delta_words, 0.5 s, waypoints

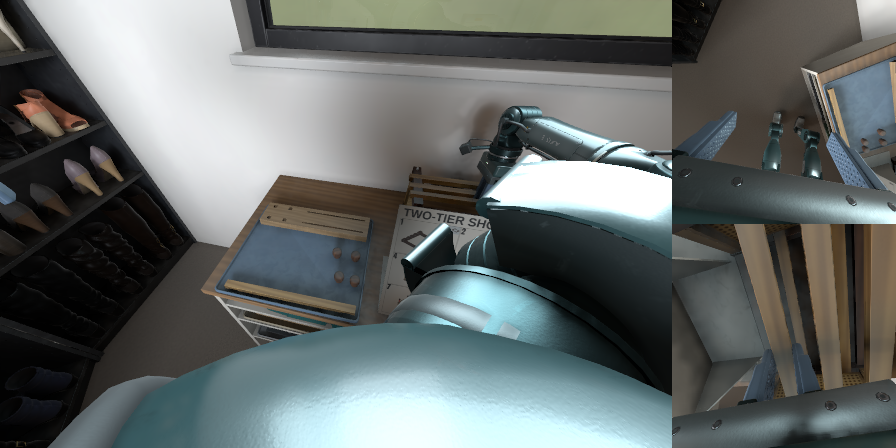R 407 417 482, -4 99 -17, 21 17 96, 21. L -458 175 177, 0 100 0, 74 0 67, 110. Base. Head -42 47. Camera 611, 0 73 68, 100 0 0

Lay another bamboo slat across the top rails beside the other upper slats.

R right 1 down 2 away 3 tipaway 2 close 21 L right 0
